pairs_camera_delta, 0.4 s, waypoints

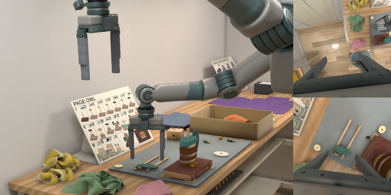R 2 239 1866, 2 98 20, 98 2 -21, 111. L -132 -74 1342, 3 98 20, 55 -19 81, 128. Base. Camera 680, -3 -98 -20

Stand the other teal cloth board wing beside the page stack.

R: position x=+1 y=+41 z=+9 | L: position x=+0 y=+0 z=+0 rotation rx=+0.0 ry=+0.0 rz=+0.1 | base forward=+0 left=+0 turn_left=+0.0
